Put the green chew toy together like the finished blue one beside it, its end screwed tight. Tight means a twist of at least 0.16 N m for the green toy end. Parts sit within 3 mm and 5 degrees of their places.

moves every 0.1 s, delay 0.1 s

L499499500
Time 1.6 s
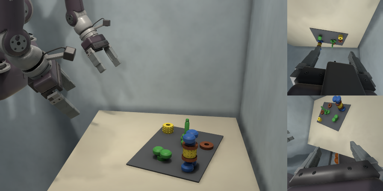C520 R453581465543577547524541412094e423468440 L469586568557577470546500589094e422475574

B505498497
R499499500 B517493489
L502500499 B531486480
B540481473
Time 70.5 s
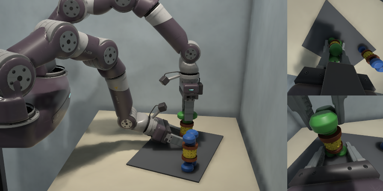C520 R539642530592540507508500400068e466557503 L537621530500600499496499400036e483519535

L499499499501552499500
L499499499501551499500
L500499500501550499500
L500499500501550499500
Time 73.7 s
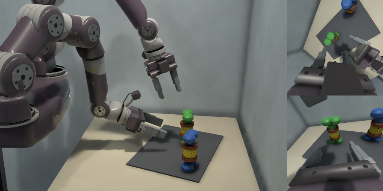C520 R517631528591540507508500400088e453542506 L522599532533594497409531474054e455494537

hold
hold
hold
hold
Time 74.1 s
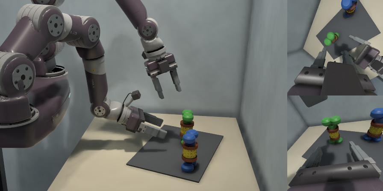C520 R517631528591540507508500400088e453542506 L522599532533594497409531474054e455494537

done
